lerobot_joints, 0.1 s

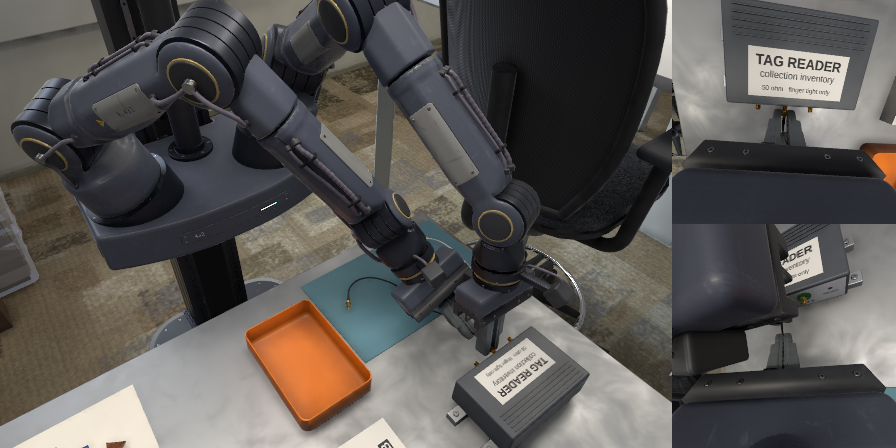R joints -37 74 -3 81 67 -19 147, 574 182 40, 62 31 -73, -1 -92 -39, 0. L joints -22 63 -41 76 31 41 160, 612 184 45, 17 -7 -98, 0 -100 7, 7. Torso joints 536. Base. Camera 835 -236 662, -62 42 -66, 58 82 -2
{"right_j1.pos": -37.4, "right_j2.pos": 73.7, "right_j3.pos": -2.9, "right_j4.pos": 80.7, "right_j5.pos": 67.3, "right_j6.pos": -18.8, "right_j7.pos": 147.4, "right_grip.pos": 0, "left_j1.pos": -22.3, "left_j2.pos": 63.4, "left_j3.pos": -40.9, "left_j4.pos": 76.4, "left_j5.pos": 30.5, "left_j6.pos": 40.9, "left_j7.pos": 160.3, "left_grip.pos": 7, "t1.pos": 536.2, "forward.pos": 0.0, "left.pos": 0.0, "turn_left.pos": 0.0}

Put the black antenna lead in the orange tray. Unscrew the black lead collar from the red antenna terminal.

{"right_j1.pos": -37.5, "right_j2.pos": 73.7, "right_j3.pos": -2.9, "right_j4.pos": 80.7, "right_j5.pos": 67.5, "right_j6.pos": -18.8, "right_j7.pos": 147.3, "right_grip.pos": 0, "left_j1.pos": -16.6, "left_j2.pos": 61.0, "left_j3.pos": -35.5, "left_j4.pos": 76.5, "left_j5.pos": 33.6, "left_j6.pos": 41.6, "left_j7.pos": 155.0, "left_grip.pos": 0, "t1.pos": 536.0, "forward.pos": 0.0, "left.pos": -0.1, "turn_left.pos": 0.0}
